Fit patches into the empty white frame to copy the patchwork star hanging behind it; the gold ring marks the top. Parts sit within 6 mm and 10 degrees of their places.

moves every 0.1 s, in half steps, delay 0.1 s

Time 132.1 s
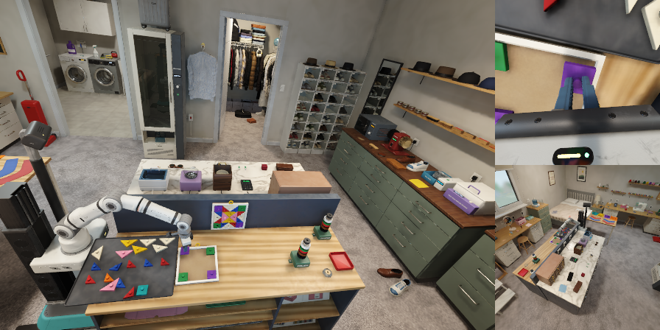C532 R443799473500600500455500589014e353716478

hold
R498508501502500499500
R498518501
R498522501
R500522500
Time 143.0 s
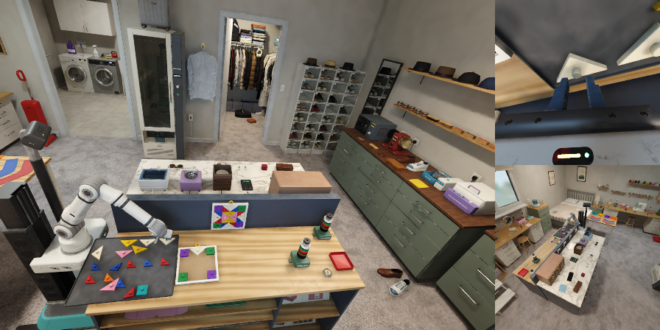C532 R409802494505590544401500511027e331696476

hold
hold
hold
R500500500500502500473
hold
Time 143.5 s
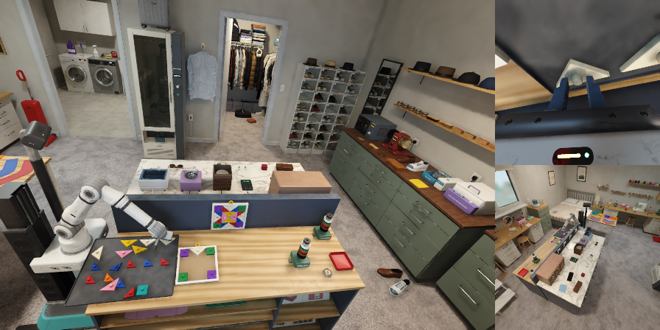C532 R410805494505589545400501510027e332697476

R500500500500500500500
hold
hold
hold
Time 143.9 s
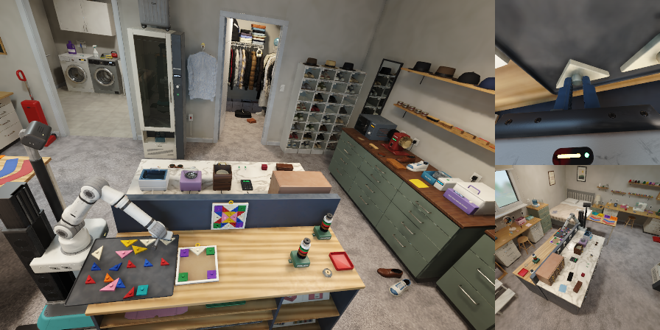C532 R410805494505589545401501510015e332697476

R500498500
hold
R500490500
R499480498
R507464495498506501500
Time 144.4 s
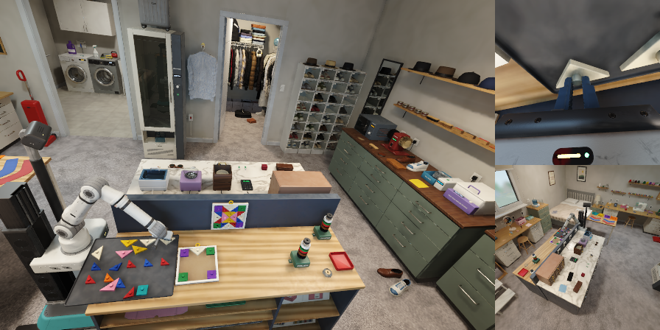C532 R410804494505589545401501510014e332697476

R518448491496516501500
R544446482493530505500
R574458469491544505500
R598476460491552505500
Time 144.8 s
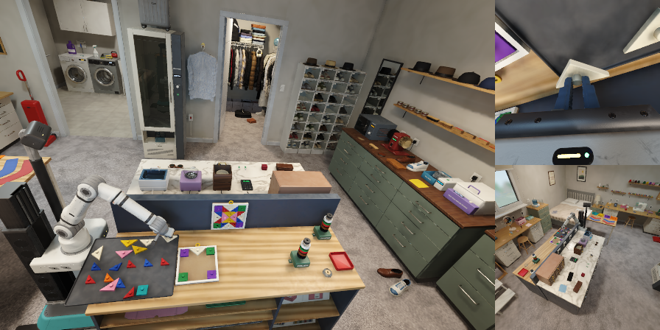C532 R416795491510591541403499524014e329695476

R608488456491556503500
R607496455492556501500
R609500454494556500500
R609500454496556499500
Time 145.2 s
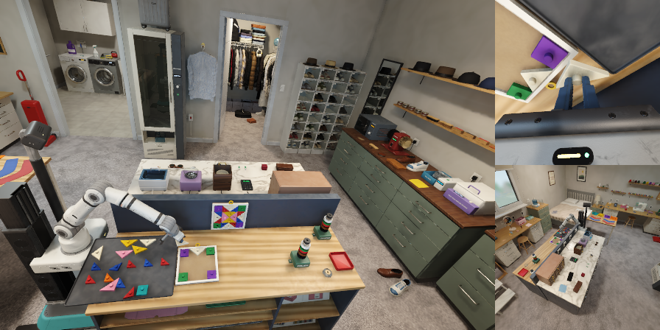C532 R437792482521593530419499559014e337701475

R609500456495556498500
R608500456496556495500
R608500456498556494500
R609502454500556494500
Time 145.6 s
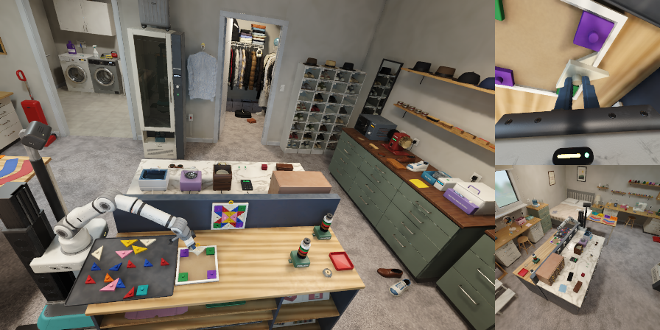C532 R458792472531594517448502585014e349712474

R611506455502556493500
R602510459501554491500
R583516465502554489500
R559520476502548489500
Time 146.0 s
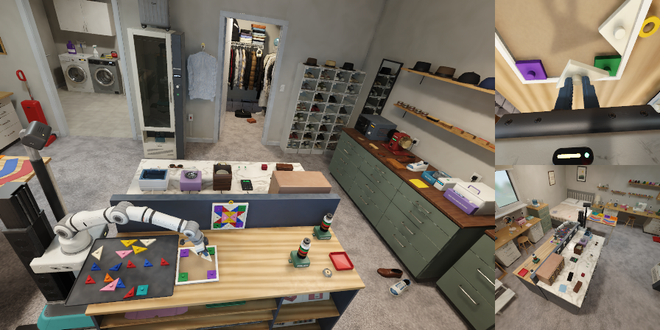C532 R479794463539592504484502599014e362731472

R538522486503540490500
R521520492502526493500
hold
hold
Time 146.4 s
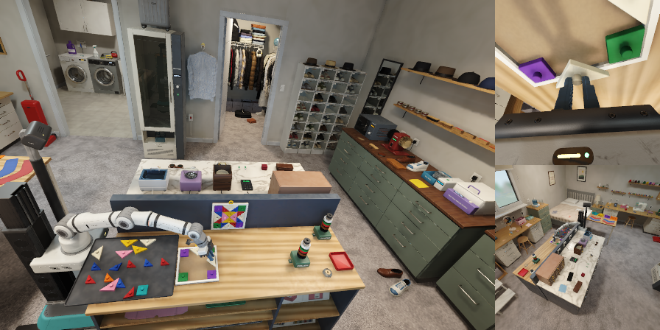C532 R486798460544589495509501600014e367742473

R498498501500500500500
hold
R500502500
R499510503
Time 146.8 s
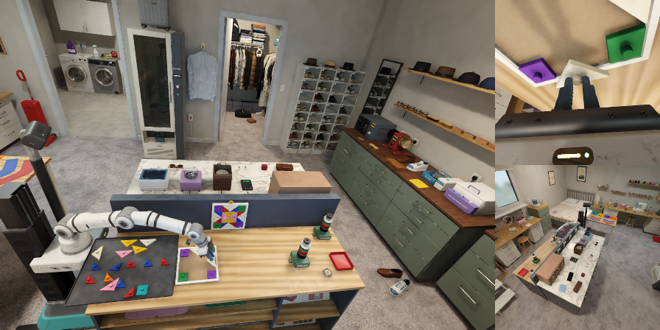C532 R486798460545589495509501600014e367741473

R497518503501500497500
R499522503
R500520500
R503522501
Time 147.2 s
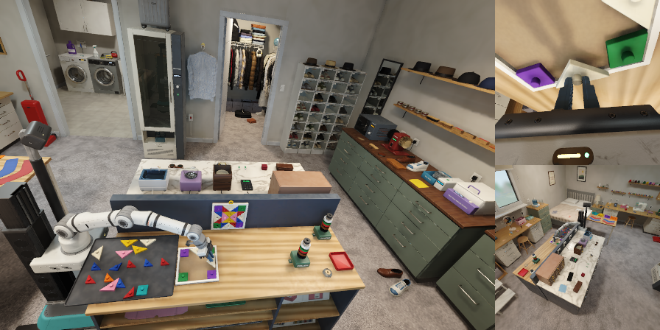C532 R486801461546589496509500600014e367740473

R503516501
R503512501
R502508499
hold
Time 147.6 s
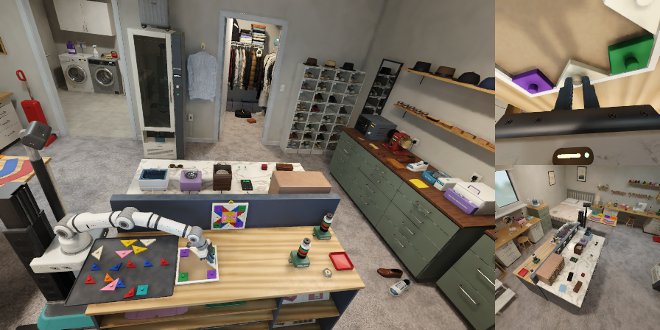C532 R486805461545589496509500600014e367742473

hold
R500502500500500500512
hold
hold
hold
